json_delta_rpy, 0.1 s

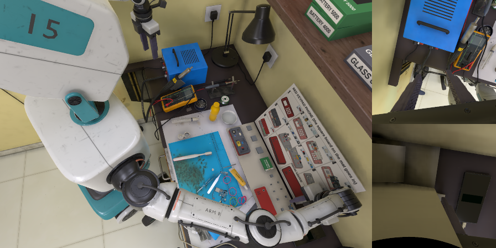R 472 -632 36, -3 2 -100, -43 -90 0, 33. L 423 259 250, 0 0 -100, 0 -100 0, 60. Base. Camera 82 -364 898, 31 33 -89, 75 -66 2

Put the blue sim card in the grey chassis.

{"right": {"position": {"x": -0.3, "y": -0.1, "z": -2.1}}}
